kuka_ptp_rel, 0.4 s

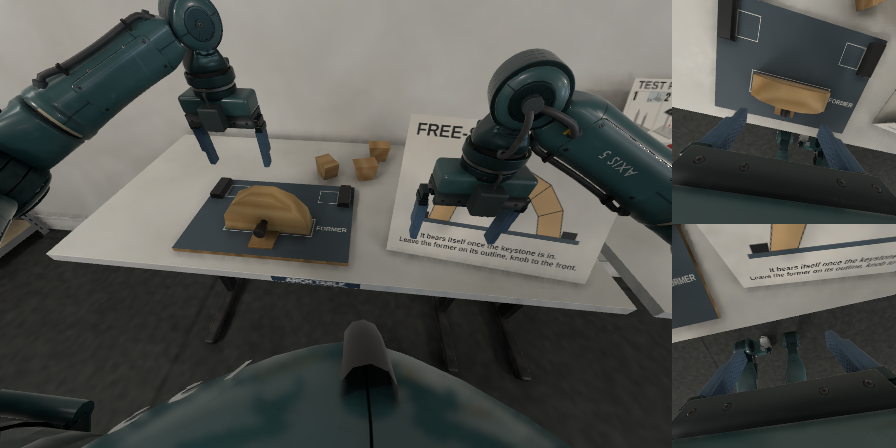R joints 75 39 -58 117 -90 115 -105, 387 -155 163, 0 0 -100, 0 -100 0, 110. L joints 87 41 -65 89 85 -111 45, 512 234 202, 5 0 -100, 0 -100 0, 97. Torso joints 266. Base. Camera 110 7 453, 69 7 -72, 9 -100 0

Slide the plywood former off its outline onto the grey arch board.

R: PTP_REL {A1 0.23, A2 -0.04, A3 0.16, A4 -0.17, A5 0.27, A6 0.19, A7 -0.03}
L: PTP_REL {A1 -9.19, A2 14.26, A3 -7.39, A4 30.42, A5 -17.78, A6 20.67, A7 14.90}
L: GRIP(59.5)
SET_torso({t1 -2.4})
